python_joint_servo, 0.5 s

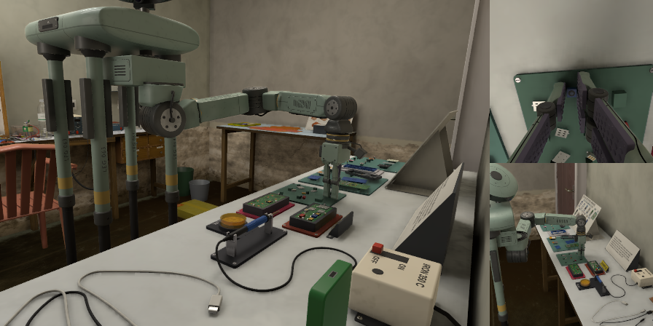R joints -77 100 91 98 80 87 -15, 691 245 21, 0 0 -100, -9 -100 0, 14. Torso joints 602. Base. Camera 999 -647 289, -57 80 -21, 81 58 3
arm.servo_j([-1.342, 1.748, 1.597, 1.703, 1.398, 1.521, -0.261])
arm.gripper.move(0.014)
torso.move(0.602)
base.move(0.000, 0.000, 0.000)

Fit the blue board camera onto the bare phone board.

arm.servo_j([-1.344, 1.773, 1.570, 1.715, 1.370, 1.541, -0.275])
arm.gripper.move(0.009)
